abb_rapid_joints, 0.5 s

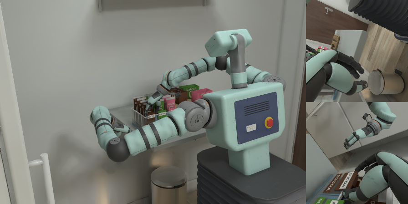R joints 120 20 -90 85 107 -43 8, 465 203 116, 27 1 -96, -2 100 1, 28, tips 13 13 104, 13 70 106, 5 37 58. L joints 13 73 5 100 145 -96 -69, 433 376 21, 32 -16 -93, 23 97 -8, 13, tips 12 -27 104, 21 -53 105, 5 -52 105. Torso joints 182. Base. Camera -855 918 701, 83 -45 -33, -49 -87 -2
T_ROB_R: MoveAbsJ [120.1,20.4,-90.0,84.5,107.0,-43.3,8.4], vmax, fine, tool0;
T_ROB_R: g_MoveTo 27.6;
T_ROB_R: Set_thumb [12.9,13.3,104.5];
T_ROB_R: Set_index [12.7,70.1,105.7];
T_ROB_R: Set_middle [5.2,36.9,57.5];
T_ROB_L: MoveAbsJ [12.9,73.0,4.6,100.2,145.4,-96.3,-69.1], vmax, fine, tool0;
T_ROB_L: g_MoveTo 13.3;
T_ROB_L: Set_thumb [12.2,-26.6,104.0];
T_ROB_L: Set_index [20.5,-52.5,104.9];
T_ROB_L: Set_middle [5.3,-52.5,104.8];
Set_torso [182.2];
Set_base [0.0,0.0,0.0];

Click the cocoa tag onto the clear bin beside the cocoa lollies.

T_ROB_R: MoveAbsJ [119.8,20.3,-90.1,84.4,106.7,-43.2,8.3], vmax, fine, tool0;
T_ROB_R: g_MoveTo 31.2;
T_ROB_R: Set_thumb [12.8,10.1,104.6];
T_ROB_R: Set_index [12.6,72.4,105.7];
T_ROB_R: Set_middle [5.2,36.9,56.0];
T_ROB_L: g_MoveTo 13.9;
T_ROB_L: Set_thumb [12.2,-26.5,104.0];
T_ROB_L: Set_index [20.5,-52.6,104.9];
T_ROB_L: Set_middle [5.3,-52.7,104.9];
